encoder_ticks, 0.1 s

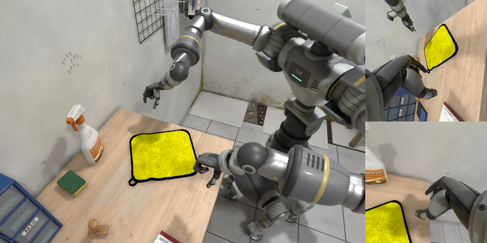R joints 119 49 -121 105 -129 72 -43, 664 -267 1033, 38 20 -90, 47 -88 0, 29, tips 12 10 104, 12 68 105, 5 36 62, -8 33 55, -18 33 50. L joints 105 56 -95 105 95 -44 -42, 619 160 1061, 41 7 -91, -17 99 0, 33, tips 12 -8 105, 13 -71 105, 6 -37 62, -8 -34 55, -18 -33 50. Torso joints 247. Camera 804 466 1653, -26 -66 -71, -92 38 -1
3404,2606,669,3239,585,2867,1563,29,12,10,104,12,68,105,5,36,62,-8,33,55,-18,33,50,3242,2686,967,3238,3126,1542,1575,33,12,-8,105,13,-71,105,6,-37,62,-8,-34,55,-18,-33,50,247

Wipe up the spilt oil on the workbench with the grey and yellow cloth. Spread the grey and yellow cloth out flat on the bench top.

3451,2672,672,3307,599,2898,1533,32,12,8,104,12,70,105,5,36,62,-9,34,56,-17,33,50,3241,2686,967,3237,3126,1542,1575,33,12,-8,105,13,-71,105,6,-37,61,-8,-34,56,-18,-33,50,247
